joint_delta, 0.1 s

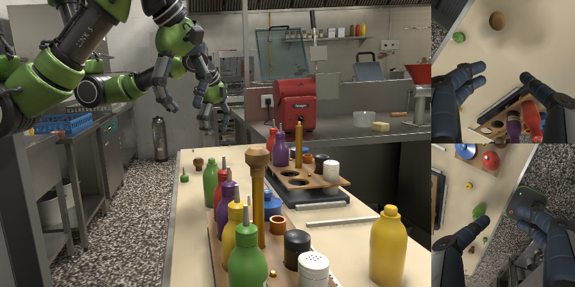R joints 7 -5 140 22 -100 155, 415 -221 1184, 0 0 -100, -88 -47 0, 38, tips 0 -28 145, 12 27 147, -12 26 146. L joints -19 4 107 -33 -88 -127, 510 131 1060, -1 -1 -100, 78 63 -1, 49, tips 0 33 145, 12 -33 147, -12 -32 146. Torso joints 827. Base. Camera 415 -814 1238, 9 97 -23, 99 -11 -5

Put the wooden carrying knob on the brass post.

R500500499500500500500t500500500i500500500m500500501 L529402534505571511501t500500500m500500500 B500500500
